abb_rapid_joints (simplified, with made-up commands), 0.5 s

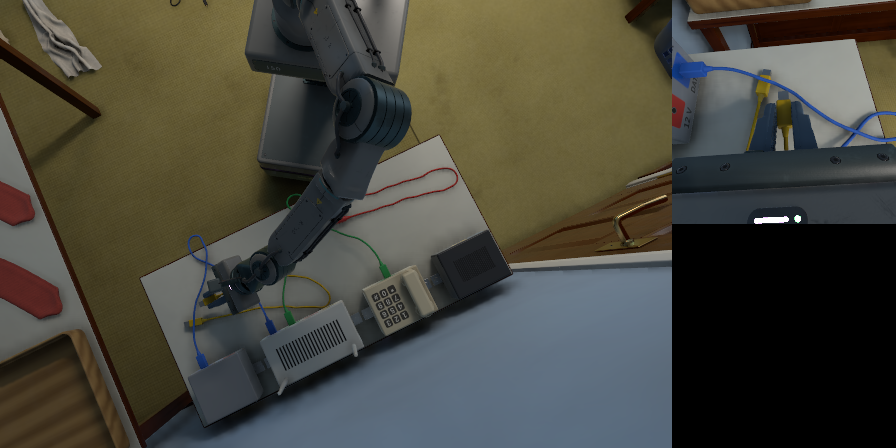R joints -32 65 -45 91 -28 14 -82, 716 -114 905, 44 -63 -64, -82 -57 0, 15. Torso joints 572. Camera 629 155 1938, -12 -2 -99, -15 99 0
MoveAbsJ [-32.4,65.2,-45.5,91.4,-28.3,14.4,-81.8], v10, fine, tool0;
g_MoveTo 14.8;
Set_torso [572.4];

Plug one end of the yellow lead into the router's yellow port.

MoveAbsJ [-44.5,63.4,-55.6,107.6,-34.3,-10.7,-85.4], v150, fine, tool0;
g_MoveTo 0.0;
